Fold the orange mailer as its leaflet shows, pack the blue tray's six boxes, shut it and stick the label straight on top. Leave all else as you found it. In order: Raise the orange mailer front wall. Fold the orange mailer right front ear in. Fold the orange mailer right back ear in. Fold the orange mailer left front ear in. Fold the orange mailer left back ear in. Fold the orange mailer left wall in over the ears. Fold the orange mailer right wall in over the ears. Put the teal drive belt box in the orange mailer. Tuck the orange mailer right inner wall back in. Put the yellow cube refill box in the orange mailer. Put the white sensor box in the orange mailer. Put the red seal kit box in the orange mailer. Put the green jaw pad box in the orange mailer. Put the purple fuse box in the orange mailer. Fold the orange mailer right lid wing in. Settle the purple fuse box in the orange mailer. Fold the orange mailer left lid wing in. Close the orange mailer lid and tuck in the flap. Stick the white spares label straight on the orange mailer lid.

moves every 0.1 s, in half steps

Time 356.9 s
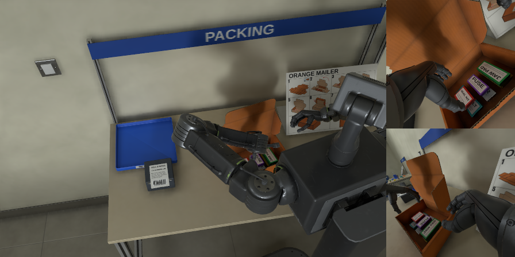C549 R596787495437563455438495579023t513523604i518558605m504558605r490559602l477560592e694739453 L544795472504600499517498402068t513501605i518421605m503421605r490420602l478422590e484712429

R469508439541464460500t501509498i499496500m500498500r500499500l500499500e493484520 L372464455497556488500r500499500e373486319
R467510440540464458500t500500501i500501500m500501500e480492530 L373464461497558488500l499497499e404480324
R465512444541464460500t500503500i500498500m500499500 L377464468497558488500m500499500
R463510457537468464500t499494501i500501500 L388466487499550487500e469448403
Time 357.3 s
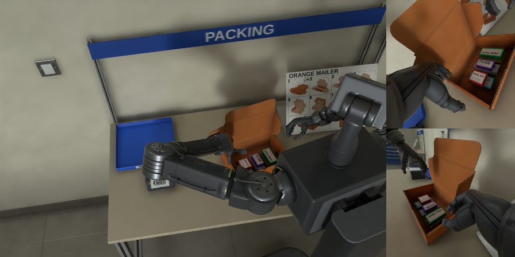C549 R591790484466586463421495562019t513526604i518557605m504558605r490558602l477560592e692736458 L522789464510599494482496402069t513502604i518420605m503421605r490420602l477420590e465708400

R464508466533474469500 L403466504500542488500e486452441
R463506473529476471500t500496501r500499500 L410470516501536490500i500499500r500499500e492484463
R454508473532474467500 L403468524501540490500e491528468
R445508474535472465500l500499500 L395466531500546488500
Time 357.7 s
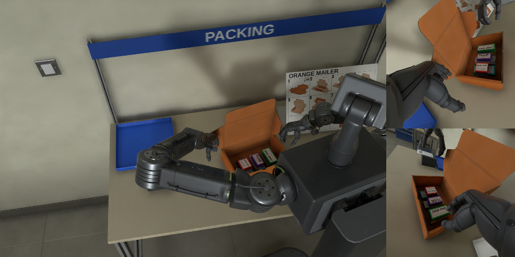C549 R585792479488597477412501547022t513522605i517557605m504557605r490557602l477559592e684741464 L505784467514599491458497409069t513502604i518419605m503420605r490419602l477419589e462704390

R436508477534472466500t500501500i500499501 L407472559500538488500
R434506483529476471500i500500501 L433482595502522492500
R436506489521482481500i500499500 L486498619
R440508493m500499501r500499500l500499500 L540510620e546516622
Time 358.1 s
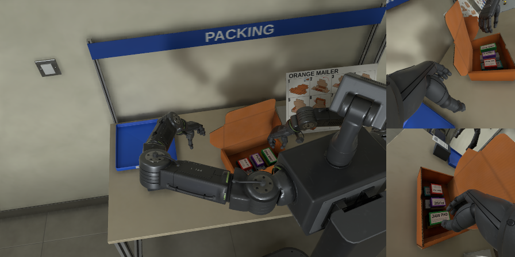C549 R574794477509599495407510535022t513522605i517557606m504557605r490557602l477559592e668748471 L491781481518598488443500418070t513502604i518419605m503420605r490419602l477419589e465712399

R443510494i500499500 L594518598e549510608
R444510491500500500500t500501500i500499500m500499500 L622520570e548498590
R446518490 L603514537
R450526490t500501500m500499500r500499500l500499500 L559506514
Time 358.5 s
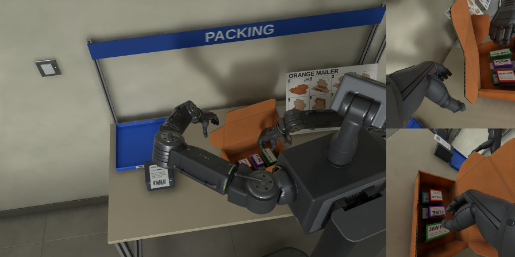C549 R564796476510599496406511533020t513523605i517555605m504555605r490556602l477558592e656752473 L509784495518598487443500418070t513502605i518419605m503420605r490419602l477419589e472712416

R460540491
R469548490t500501500i500499500
R483556491
R496558493 L503500498
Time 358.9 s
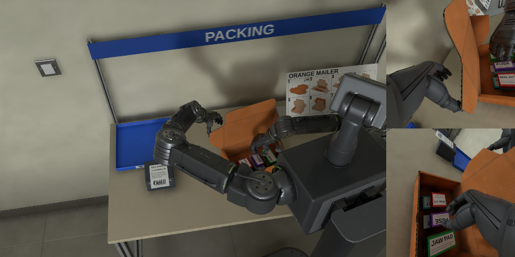C549 R557804475510599496406511533018t513524605i517555605m504555606r490555602l477557592e650757472 L511784496517598488443500418070t513502604i518419605m503420605r490419602l477419589e473712417

R501552495
R502542496
R502534496
R501532497
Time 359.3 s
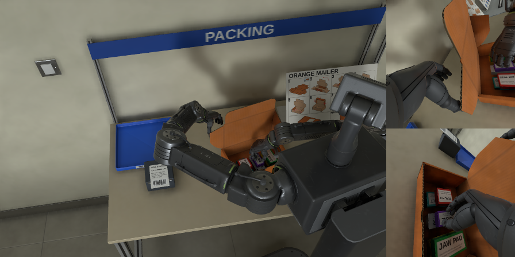C549 R557813474510599496406511533018t513524605i517554605m504555606r490555602l477557592e650760469 L511784496517598488443500418070t513502604i518419605m503420605r490419602l477419589e473712417

R501522497
hold
hold
R506512499i501503501m499502501
Rm499503501
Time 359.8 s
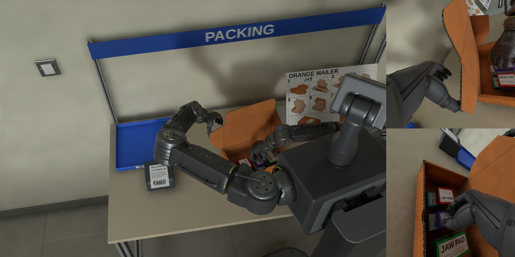C549 R557814475509600497406509533015t513524605i517552604m503552604r490555602l477557592e650761469 L511784496517598488443500418070t513502604i518419605m503420605r490419602l477419589e473712417

Ri501504502
Ri501505502
Rm500504502 L503498501
Ri500506502 L505498501
hold
R505512497i500507502m500504502
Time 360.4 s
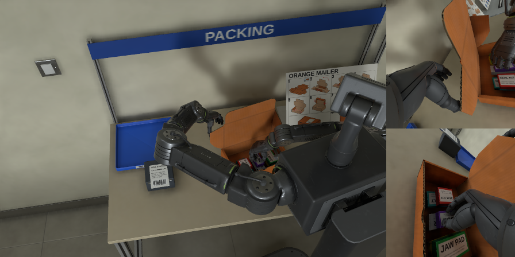C549 R557814475509600497406509533016t513524605i518552605m503554605r490555602l477557592e650761469 L511784496517598488443500418070t513502604i518419605m503420605r490419602l477419589e473712417

hold
hold
Ri500507502 L505498493
Ri500508502 L510500482499500498500
Rm500504502 L516502463495492491500
